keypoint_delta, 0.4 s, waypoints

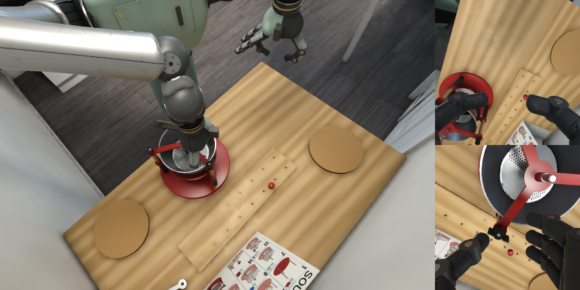R -90 617 278, 0 100 1, 13 -1 99, 42, tips 0 -31 145, 23 29 147, 0 29 146, -23 29 147. L 122 520 503, 0 100 0, 92 0 -40, 40, tips 0 29 129, 23 -102 129, 0 -28 130, -23 -102 129. Base. Camera 873, -6 90 43, 100 7 0

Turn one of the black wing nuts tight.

R521510495504501504495501496t500500500i500500500m500500501r500499500 L500500500500500500500500500t500500499i500500501m500499500r500500500 B500500500
